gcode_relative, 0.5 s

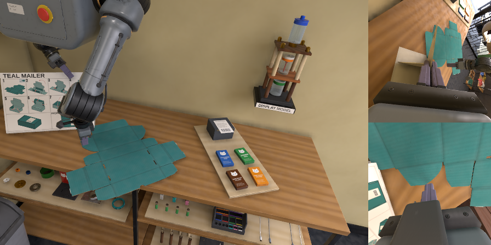R 75 21 52, 13 12 -98, -68 -71 -18, 0. L 319 238 249, -6 -70 -71, -75 -43 49, 7. Base. Camera -681 -597 836, 81 16 -57, 26 -96 10

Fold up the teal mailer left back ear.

T1 G91 G1 X-18.9 Y-13.4 Z-30.4 A0.0 B0.0 C0.0 S0.1
T2 G91 G1 X0.0 Y0.0 Z0.0 A0.0 B0.0 C0.0 S0.0
